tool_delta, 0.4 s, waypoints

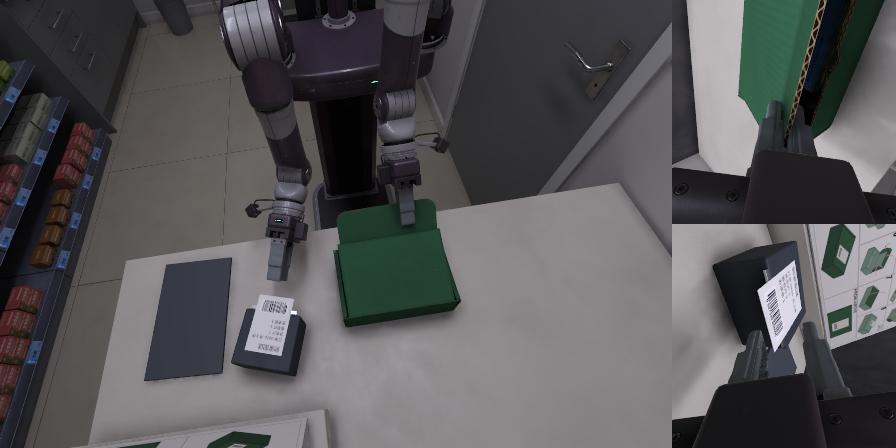R -177 636 248, -17 36 -92, -6 -93 -36, 34. L 94 590 346, 10 74 -66, -11 67 74, 7. Base. Camera 1605, -8 87 50, 100 9 0

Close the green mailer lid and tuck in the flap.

R500500500 L490471500502499499494 B500500500
